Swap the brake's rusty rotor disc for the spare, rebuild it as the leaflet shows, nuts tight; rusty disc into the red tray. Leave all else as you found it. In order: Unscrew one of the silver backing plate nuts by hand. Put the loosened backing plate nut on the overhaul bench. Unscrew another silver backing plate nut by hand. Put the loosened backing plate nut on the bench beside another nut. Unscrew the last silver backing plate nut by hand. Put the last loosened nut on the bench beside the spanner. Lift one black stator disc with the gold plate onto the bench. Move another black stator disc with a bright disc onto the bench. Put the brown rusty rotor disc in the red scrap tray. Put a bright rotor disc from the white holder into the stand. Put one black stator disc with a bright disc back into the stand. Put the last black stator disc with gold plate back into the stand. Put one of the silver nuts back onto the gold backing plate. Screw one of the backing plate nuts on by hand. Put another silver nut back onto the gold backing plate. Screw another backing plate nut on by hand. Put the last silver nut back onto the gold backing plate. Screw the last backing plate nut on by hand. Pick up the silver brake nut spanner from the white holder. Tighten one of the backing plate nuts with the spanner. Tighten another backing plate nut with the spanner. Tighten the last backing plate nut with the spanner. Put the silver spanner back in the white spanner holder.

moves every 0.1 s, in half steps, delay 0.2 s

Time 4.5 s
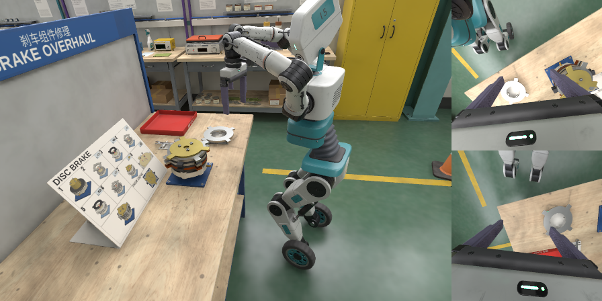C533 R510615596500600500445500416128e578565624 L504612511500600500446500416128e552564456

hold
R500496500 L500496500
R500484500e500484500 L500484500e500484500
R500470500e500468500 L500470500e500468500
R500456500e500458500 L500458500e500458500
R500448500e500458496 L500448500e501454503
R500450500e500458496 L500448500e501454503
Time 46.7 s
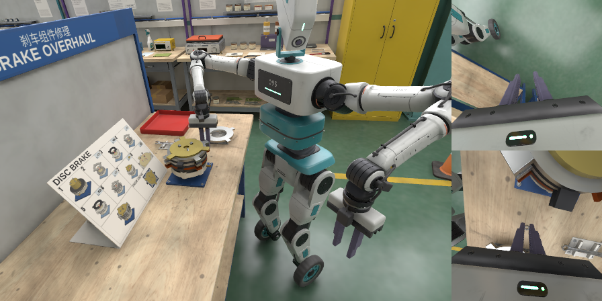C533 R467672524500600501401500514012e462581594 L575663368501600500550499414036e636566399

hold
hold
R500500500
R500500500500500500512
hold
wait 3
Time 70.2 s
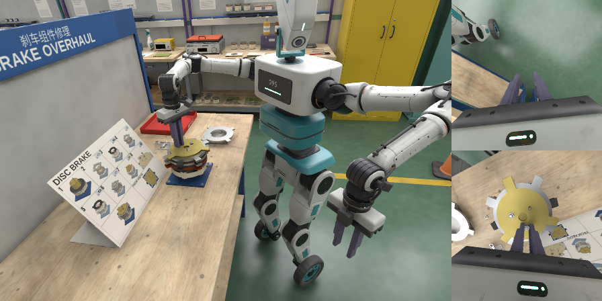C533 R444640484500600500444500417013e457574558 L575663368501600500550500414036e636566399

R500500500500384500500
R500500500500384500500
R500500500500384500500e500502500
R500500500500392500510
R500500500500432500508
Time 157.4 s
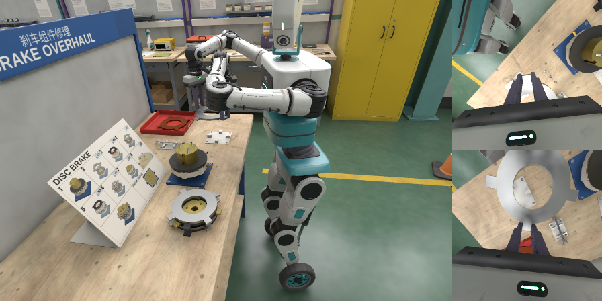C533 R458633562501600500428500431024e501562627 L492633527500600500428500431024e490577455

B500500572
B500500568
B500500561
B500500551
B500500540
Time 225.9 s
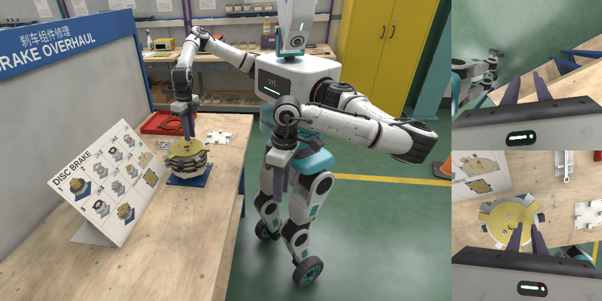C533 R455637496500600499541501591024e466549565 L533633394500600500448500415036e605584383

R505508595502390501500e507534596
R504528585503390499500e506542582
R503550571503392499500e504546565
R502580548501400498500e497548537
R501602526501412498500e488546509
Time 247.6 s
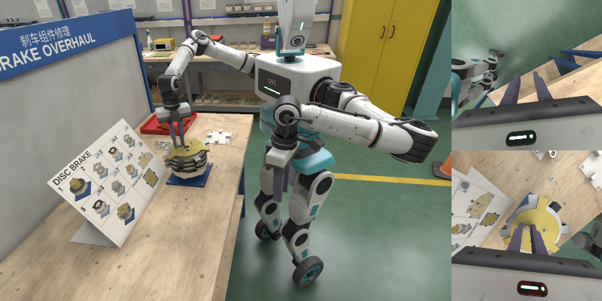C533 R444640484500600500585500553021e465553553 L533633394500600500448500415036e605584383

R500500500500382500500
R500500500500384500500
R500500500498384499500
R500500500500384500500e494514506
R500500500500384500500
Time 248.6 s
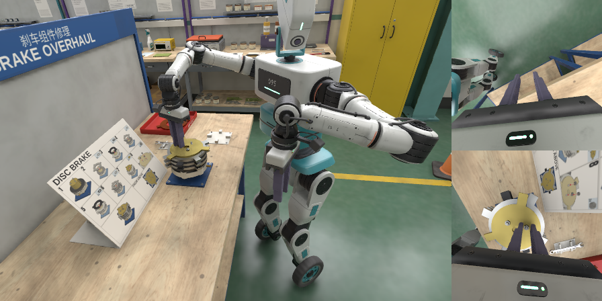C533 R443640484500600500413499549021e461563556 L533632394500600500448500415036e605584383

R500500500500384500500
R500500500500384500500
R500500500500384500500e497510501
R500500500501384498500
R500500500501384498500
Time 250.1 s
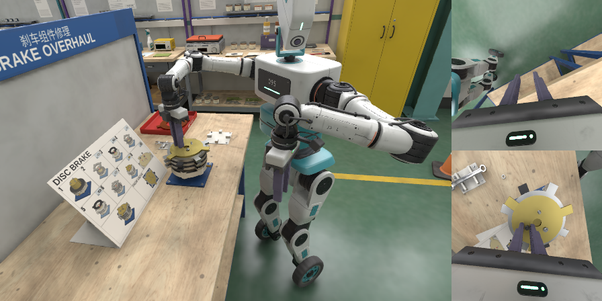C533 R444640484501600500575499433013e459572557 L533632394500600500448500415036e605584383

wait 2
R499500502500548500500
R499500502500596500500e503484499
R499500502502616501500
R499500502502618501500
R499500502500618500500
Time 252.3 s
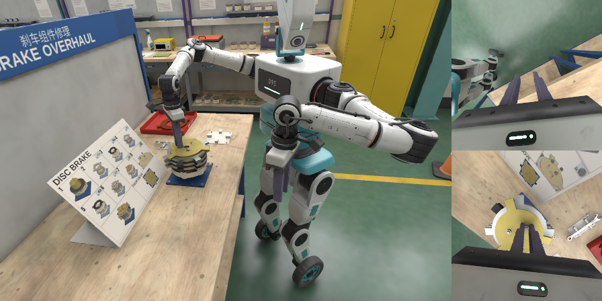C533 R444640484500600500465500594013e462559555 L533632394500600500448500415036e605584383

R499500502502616501500
R499500502502616501500
R499500502501618498500e513476489
R499500502501610498510
R499500502502568501508
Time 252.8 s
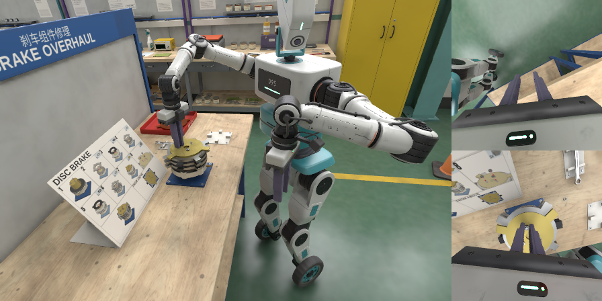C533 R444640484500600500567500575013e464555554 L533633394500600500448500415036e605584383

R499500502502524501500
hold
hold
R501500498
R501500498500492500500
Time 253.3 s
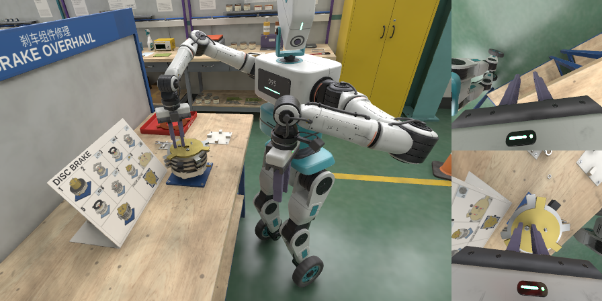C533 R443640484500600500595500531023e466552552 L533632394500600500448500415036e605584383

R500500500500452500500
R500500500500412500500
R500500500500392500500
R500500500500388500500
R501500498500388500500
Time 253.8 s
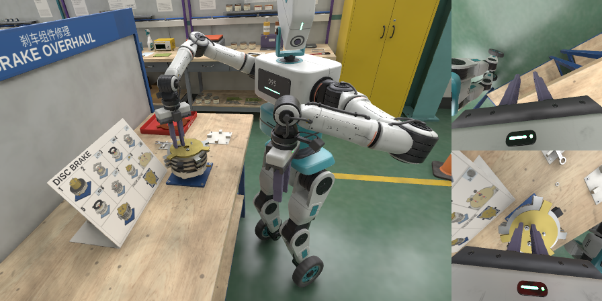C533 R443640484500600500579500561021e465554553 L533632394500600500448500415036e605584383

R500500500500390500500
R500500500498390499500e493514508
R500500500498388499500
R500500500500388500500
R500500500500388500500
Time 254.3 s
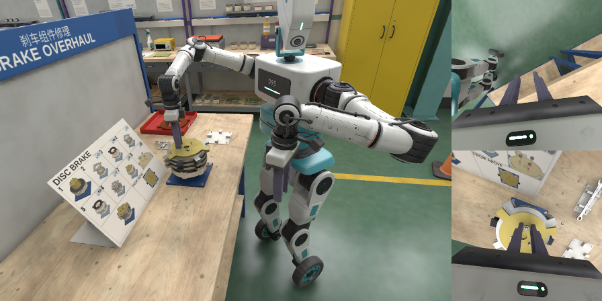C533 R443640484500600500487500599021e463559555 L533633394500600500448500415036e605584383

R500500500500388500500
R500502500500388500500
R500500500500388500500e496510502
R500500500500390500500
R500500500500390500500
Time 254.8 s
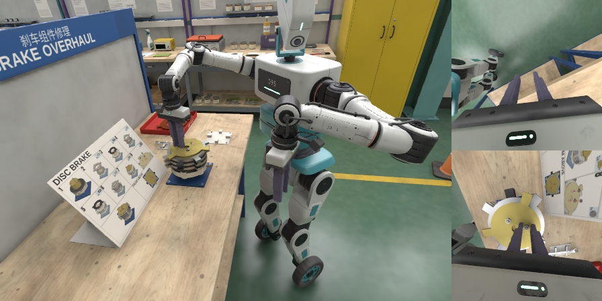C533 R443640484500600500408500538021e461564556 L533632394500600500448500415036e605584383

R500500500500388500500
R500500500500388500500
R500500500500388500500e498508503
R500500500500388500500
R500500500500396500480
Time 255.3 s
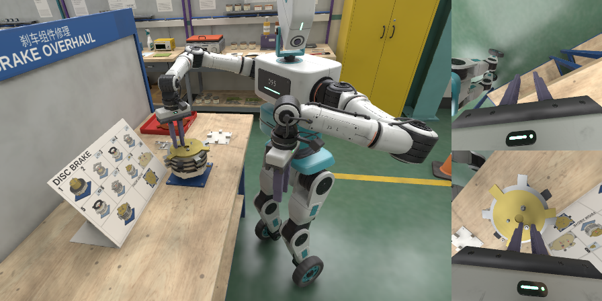C533 R443640484499600500421499439021e460567557 L533633394500600500448500415036e605584383

R500502500500436500500
R500500500500476500500
hold
hold
hold
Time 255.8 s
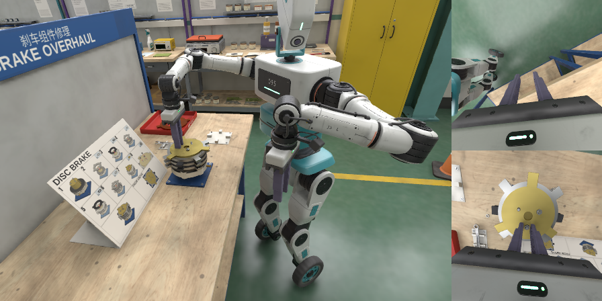C533 R443640484500600499480499402013e459569558 L533633394500600500448500415036e605584383

R500500500501510498500
R500500500500550500500
R500500500500594500500e504484498
R500500500500614500500
R500500500500618500500
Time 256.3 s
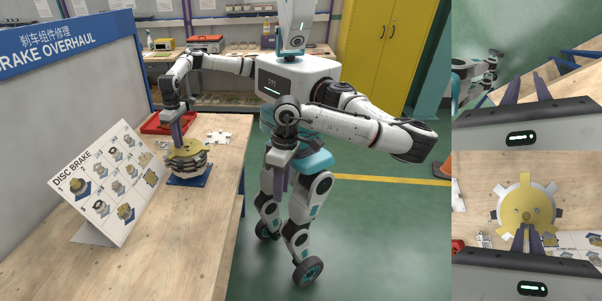C533 R443640484500600500456500410013e459569557 L533632394500600500448500415036e605584383

R500500500500620500500
R500500500500620500500
R498500499500620500500e506482494
R498500499500618500500
R498500499500618500500
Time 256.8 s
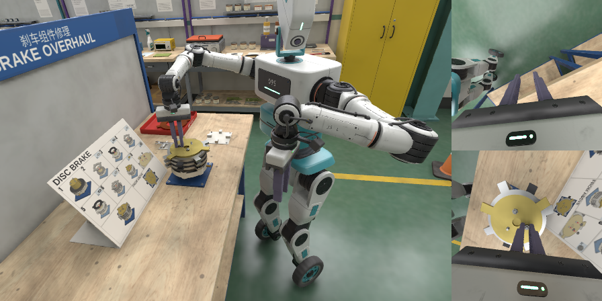C533 R444640484500600500400500500012e460566557 L533632394500600500448500415036e605584383

R498500499500620500500
R498500499502620501500
R498500499502620501500e509478492
R497500501500620500500
R497500501499618502500
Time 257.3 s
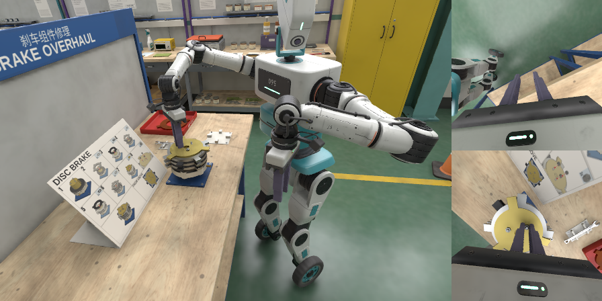C533 R444641484500600500456500590013e462562556 L533632394500600500448500415036e605584383

R497500501502618501500
R497500501502620501500
R497500501502620501500e513474489
R497500501502618501500
R498500503502618501500
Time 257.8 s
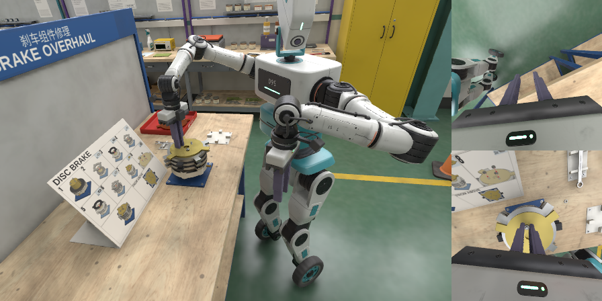C533 R444641483501600500562500579013e464557554 L533632394500600500448500415036e605584383

R498500503502612501500
R498500503502570501500
R499500502500526500500
hold
hold
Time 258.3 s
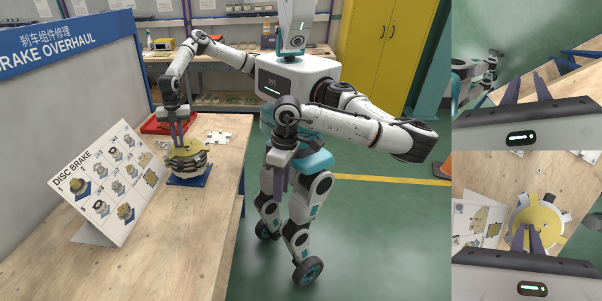C533 R444641484500600500600500505013e467551552 L533633394500600500448500415036e605584383

R499500502502500501511
hold
hold
hold
R500498500
R501486505500490500500
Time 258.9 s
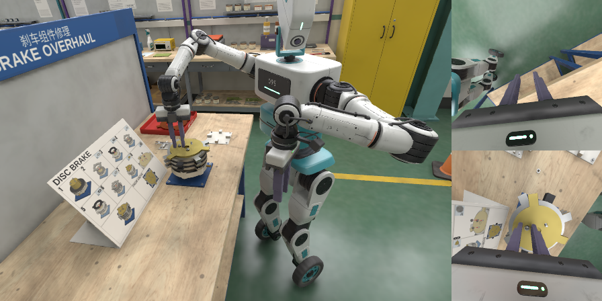C533 R443641484500600500600500504024e467551552 L533632394500600500448500415036e605584383

R503474515498476499500
R501480538500448500500
R503492559500420500500
R503500571501398498500
R503500578501388498500e494512582
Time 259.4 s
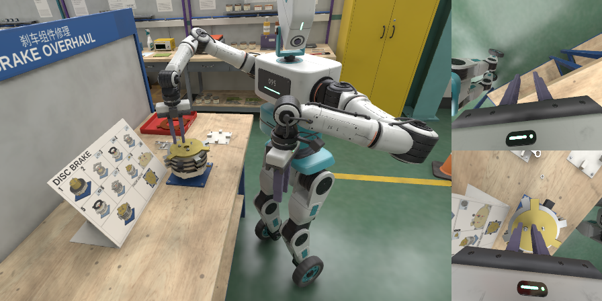C533 R444637490500600500595500532024e466550561 L533633394500600500448500415036e605584383

R504500581500384500500e497514584
R503500583500382500500e501520586
R503502583502382501500e505524584
R503506578502382501500e508528578
R504522572501382498500e508534570
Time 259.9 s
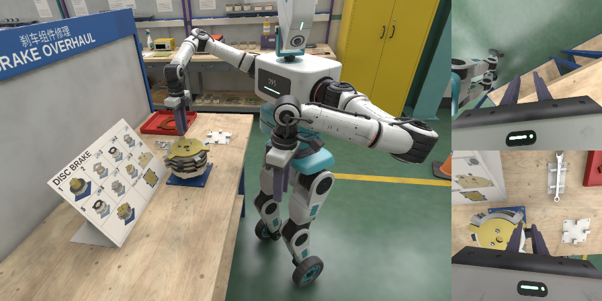C533 R445637509500600500529500596024e465554580 L533632394500600500448500415036e605584383

R503544562501384498500e506540557
R501576542502390501500e498546536
R500602523502398501500e489550512
R501610510501414498500e486542496
R501598503500430500500e485538489
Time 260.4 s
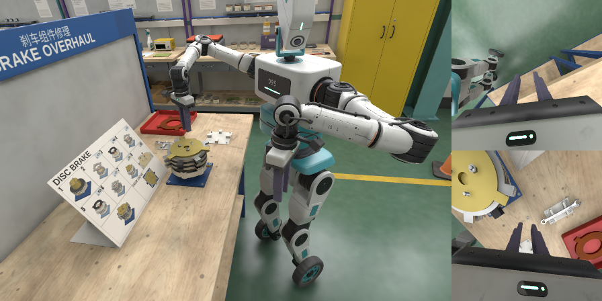C533 R446646526499600500429500571024e467564597 L533632394500600500448500415036e605584383

R500572500500452500500e488538493
R500544500500470500500e493536500
R500520500
R500506500499496502500
hold
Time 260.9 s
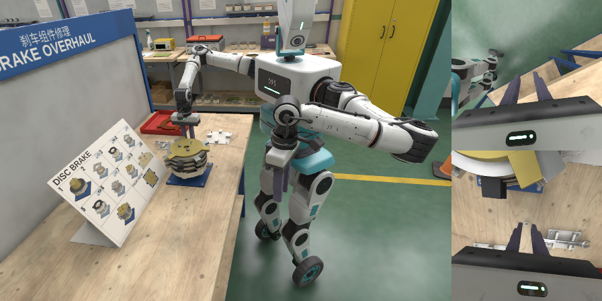C533 R446669528500600501402500520024e464575595 L533632394500600500448500415036e605584383

hold
R499514497499502497500
R501528498
R501532498
R500526500
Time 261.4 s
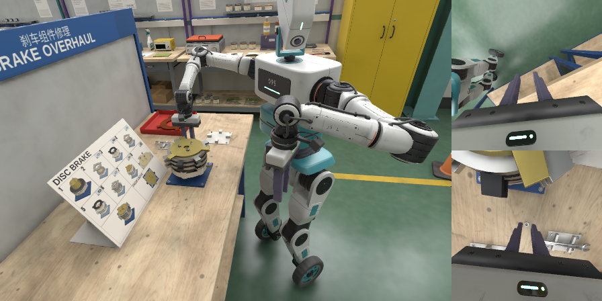C533 R446671528500600500402500519024e463576595 L533632394500600500448500415036e605584383

R500514500
hold
hold
R500500500500500500476
hold
hold
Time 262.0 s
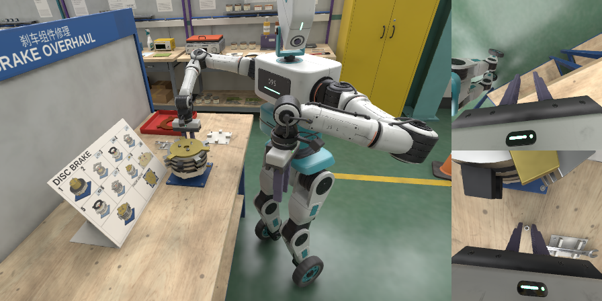C533 R446676527501600500402501519024e463578594 L533632394500600500448500415036e605584383

hold
hold
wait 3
R500484500500496500500
R500466500500488500500
R500442500500468500500
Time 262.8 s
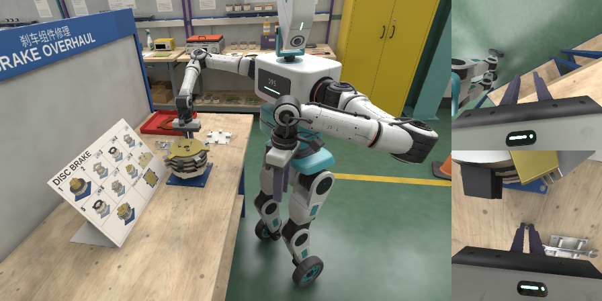C533 R446675527501600500402501518012e463578594 L533633394500600500448500415036e605584383

R500420500500450500500
R500396500500434500500e514460515
R501384498501420498500
R504384489503408499500
R506398473502398501500
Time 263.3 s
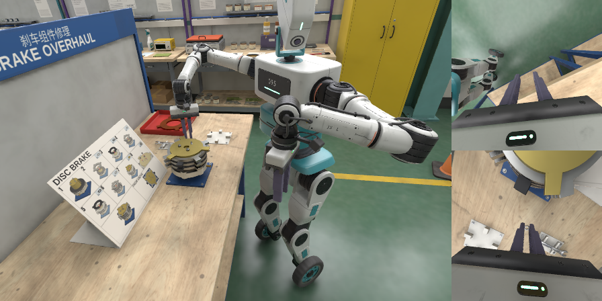C533 R446655527500600499403500476012e465572598 L533633394500600500448500415036e605584383

R511426453500390500500e492470458
R517454436501388498500e484476440
R518478420500386500500e480486426
R522494411500386500500e480494419
R523500409500386500500e484498417
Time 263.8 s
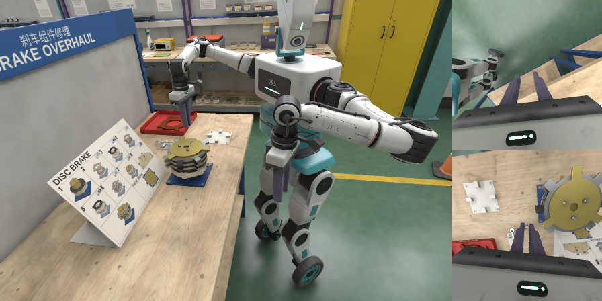C533 R449634516500600501467501406012e465564591 L533632394500600500448500415036e605584383

R523502412498388499500
R520502421497400501500
R516502433497416501500
R510508455499442502500
R507514476500468500500
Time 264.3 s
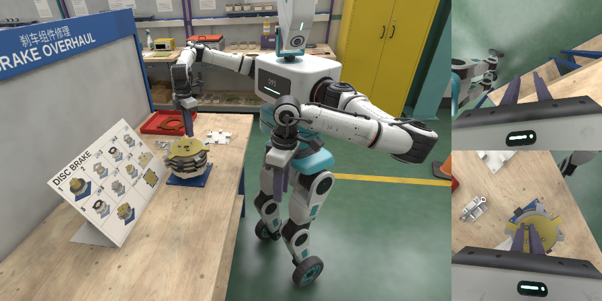C533 R454634493500600501562501421012e460564569 L533633394500600500448500415036e605584383

R503510490500486500500
hold
hold
hold
R499502502
R499504502
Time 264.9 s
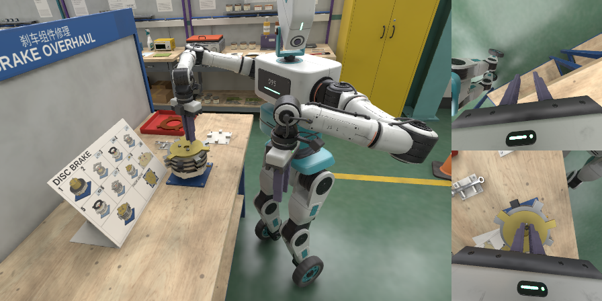C533 R456636488500600501578501437012e460566562 L533632394500600500448500415036e605584383

R501508503
R502510501
R500512500
R500512500
R500508500
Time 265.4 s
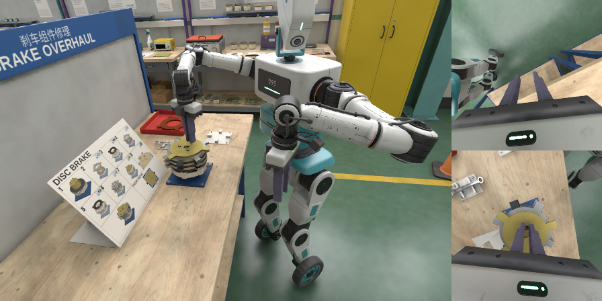C533 R456638488499600501578501437012e459566563 L533632394500600500448500415036e605584383

hold
hold
R499502502498548499500e502490504
R499502502498594499500
R497502501498612499500
R497502501500614500500
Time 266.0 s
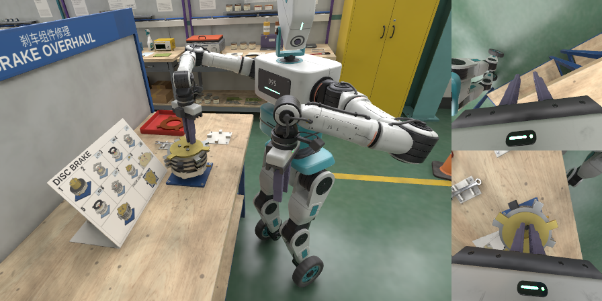C533 R456639488500600500568500427012e459566563 L533632394500600500448500415036e605584383

R497502501500616500500e505482499
R497502501500616500500
R497502501502614501500
R497502501502614501500e507480495
R497502501500616500500
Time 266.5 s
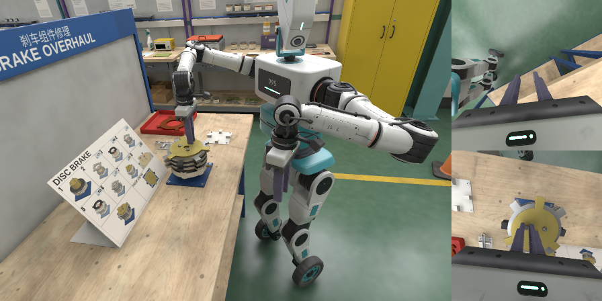C533 R456639488500600499470499405012e461563563 L533632394500600500448500415036e605584383

R497502501500614500500
R497502501502614501500e508478493
R497502501502614501500
R499502502502614501500
R499502502500614500500
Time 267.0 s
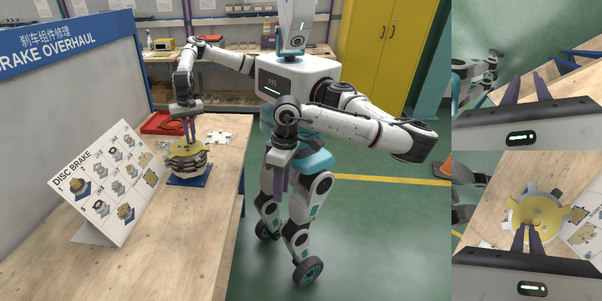C533 R456639488500600500402500481012e462558561 L533632394500600500448500415036e605584383

R499502502500614500500e513476494
R499502502502614501500
R499502502502614501500
R499502502502614501500
R499502502502614501500e516472488
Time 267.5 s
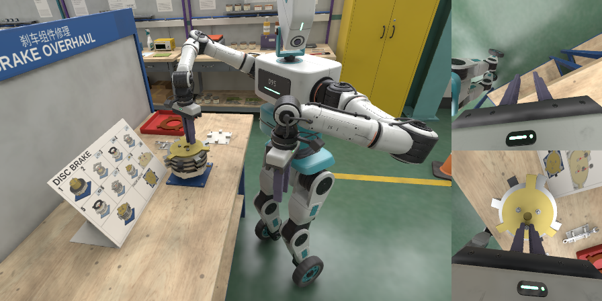C533 R456639488500600500436500577012e465552560 L533633394500600500448500415036e605584383

R499502502500614500500e511482493
R499502502500614500500e505492496
R499502502500614500500e497504501
R499502502500614500500
R499502502501606498510
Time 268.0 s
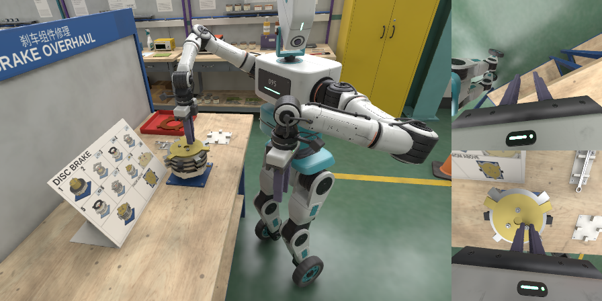C533 R456639488500600500546500589012e468547558 L533632394500600500448500415036e605584383

R499502502503566499508
hold
hold
R501500498500492500500
R501500498500452500500
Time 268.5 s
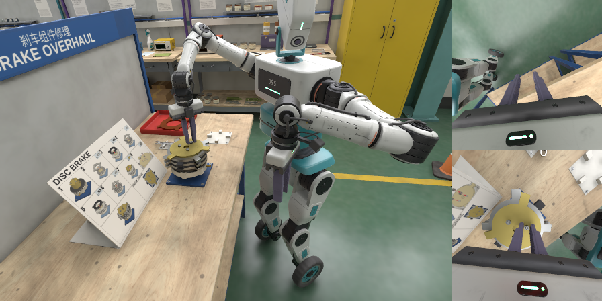C533 R456639488501600500589499546022e469545557 L533633394500600500448500415036e605584383

R501502498500408500500
R500502500498388499500
R500500500498384499500
R500500500499382502500
R500500500499384502500
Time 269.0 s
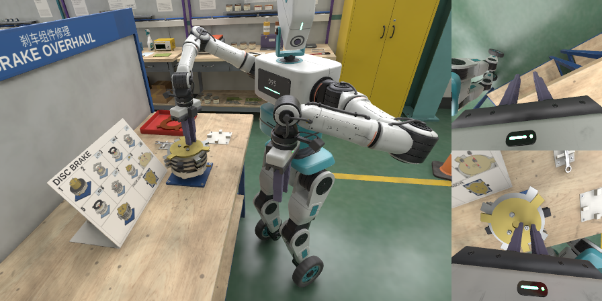C533 R456640488501600500551499586020e467549559 L533632394500600500448500415036e605584383

R500500500500384500500
R498500499500384500500e492518502
R500500500500384500500
R500500500500384500500
R500502500500384500500
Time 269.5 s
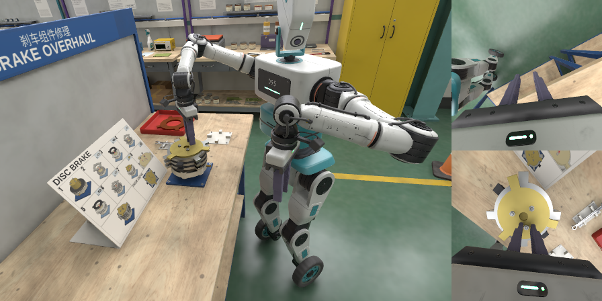C533 R456640488500600501447500585020e463556561 L533632394500600500448500415036e605584383

R500502500500384500500e494516503
R500500500500384500500
R500500500500384500500
R500500500500384500500
R500500500500384500500e496512502
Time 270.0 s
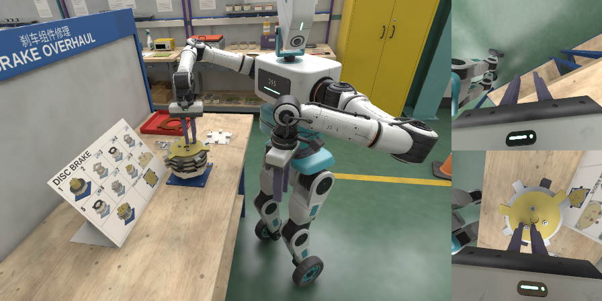C533 R456640488499600500402499481020e461562562 L533632394500600500448500415036e605584383

R500500500500384500500
R500500500500384500500
R500500500500382500500
R500500500500382500500e497512498
R500500500500384500500
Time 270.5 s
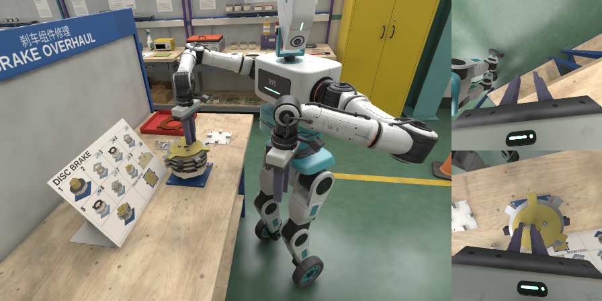C533 R456640488499600499461499408020e460566563 L533633394500600500448500415036e605584383

R500500500500384500500
R500502500500384500500e498510496
R500500500500392500480
R500500500500432500500
hold
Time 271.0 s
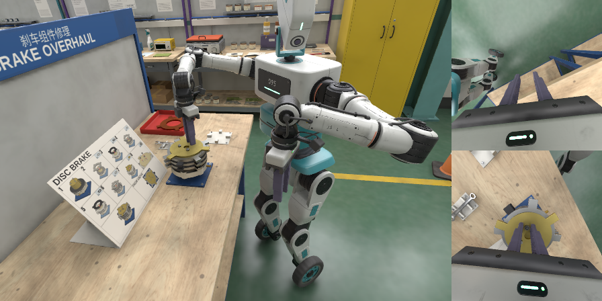C533 R456640488500600499564499423020e459569564 L533632394500600500448500415036e605584383

R500500500
R499500502502508501500
R499500502502548501500
R497500501502592501500
R497500501500614500500e504484498
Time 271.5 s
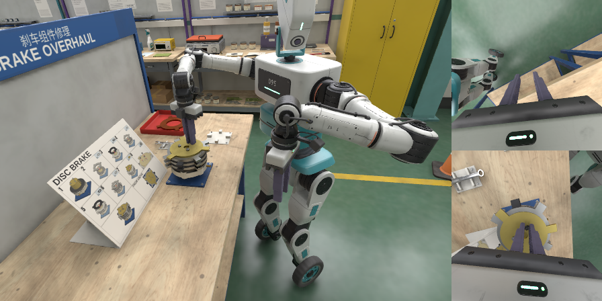C533 R456640488501600499583499444013e459570563 L533633394500600500448500415036e605584383

R497500501500618500500
R497500501501618503500
R497500501501618503500
R497500501500618500500e505482499
R497500501500618500500
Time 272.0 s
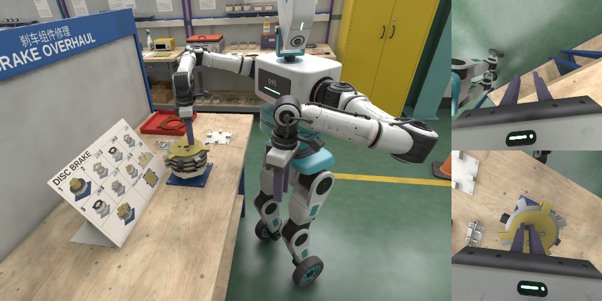C533 R456640488500600500500500400013e459567563 L533633394500600500448500415036e605584383

R497500501500618500500
R499500502500618500500
R499500502502618501500e506478497
R499500502502618501500
R499500502502618501500
